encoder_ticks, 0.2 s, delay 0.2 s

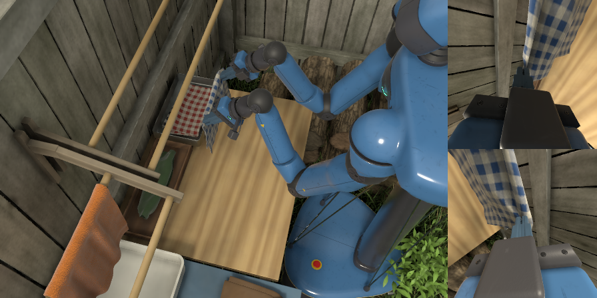R joints -18 23 125 -8 -99 -85, 604 -78 316, 75 10 -65, 64 9 76, 2. L joints -21 21 130 -22 -104 -76, 577 117 316, 75 11 -65, -64 -9 -76, 2. Torso joints 667. Base. Camera 152 812 1423, 25 -47 -85, -91 -41 -5
1845,2310,3473,1960,919,1081,2,1815,2282,3524,1795,868,1182,2,667,0,0,2048

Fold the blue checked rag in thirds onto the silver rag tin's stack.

1902,2324,3437,2005,966,1053,0,1785,2315,3455,1774,917,1212,0,667,0,0,2048
